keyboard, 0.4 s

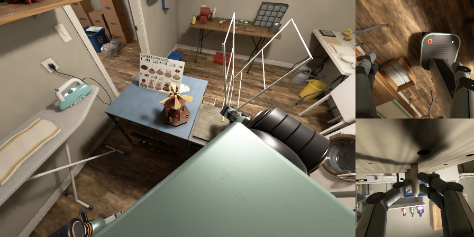R 538 740 474, 88 47 -10, 12 0 99, 9, tips 0 -13 146, 12 13 147, -12 12 147. L -310 673 -90, -4 100 -2, 81 4 59, 126, tips 0 75 145, 12 -74 147, -12 -74 147. Base. Camera 1598, 0 82 57, 100 0 0

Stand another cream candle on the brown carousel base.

R> r17 x9
